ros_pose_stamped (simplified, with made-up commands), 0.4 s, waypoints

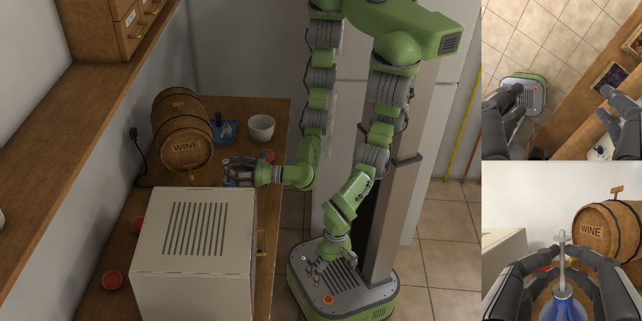R 541 31 242, 86 -51 0, -51 -86 1, 4, tips 19 -9 146, 18 11 146, -18 10 147, -18 -9 147. L 372 448 131, 0 0 -100, 100 9 0, 106, tips 18 61 147, 18 -61 147, -18 -61 147, -18 60 146. Base. Camera 871 1171 1286, -24 -72 -65, -94 35 -4
right_pose: {position: {x: 0.5409, y: 0.0313, z: 0.2422}, orientation: {x: 0.682, y: -0.186, z: 0.681, w: 0.191}}
right_gripper: {position: 0.0037}
right_thumb: {thumb_x: 0.0186, thumb_y: -0.0086, thumb_z: 0.1464}
right_index: {index_x: 0.0184, index_y: 0.0110, index_z: 0.1464}
right_middle: {middle_x: -0.0184, middle_y: 0.0103, middle_z: 0.1468}
right_ring: {ring_x: -0.0184, ring_y: -0.0094, ring_z: 0.1468}
left_pose: {position: {x: 0.3721, y: 0.4481, z: 0.1309}, orientation: {x: -0.674, y: -0.738, z: 0.000, w: 0.000}}
left_gripper: {position: 0.1059}
left_thumb: {thumb_x: 0.0184, thumb_y: 0.0610, thumb_z: 0.1466}
left_index: {index_x: 0.0184, index_y: -0.0609, index_z: 0.1466}
left_middle: {middle_x: -0.0184, middle_y: -0.0609, middle_z: 0.1466}
left_ring: {ring_x: -0.0184, ring_y: 0.0604, ring_z: 0.1465}
base: {forward: 0.0000, left: 0.0000, turn_left: 0.000}

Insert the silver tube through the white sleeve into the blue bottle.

right_pose: {position: {x: 0.5413, y: 0.0312, z: 0.2265}, orientation: {x: 0.683, y: -0.186, z: 0.680, w: 0.191}}
right_gripper: {position: 0.0000}
right_thumb: {thumb_x: 0.0186, thumb_y: 0.0043, thumb_z: 0.1404}
right_index: {index_x: 0.0184, index_y: -0.0090, index_z: 0.1374}
right_middle: {middle_x: -0.0184, middle_y: -0.0098, middle_z: 0.1366}
right_ring: {ring_x: -0.0184, ring_y: 0.0107, ring_z: 0.1367}
left_pose: {position: {x: 0.3722, y: 0.4481, z: 0.1309}, orientation: {x: -0.674, y: -0.738, z: -0.001, w: 0.001}}
left_gripper: {position: 0.1058}
left_thumb: {thumb_x: 0.0184, thumb_y: 0.0612, thumb_z: 0.1466}
left_index: {index_x: 0.0184, index_y: -0.0607, index_z: 0.1464}
left_middle: {middle_x: -0.0184, middle_y: -0.0607, middle_z: 0.1464}
left_ring: {ring_x: -0.0184, ring_y: 0.0607, ring_z: 0.1464}
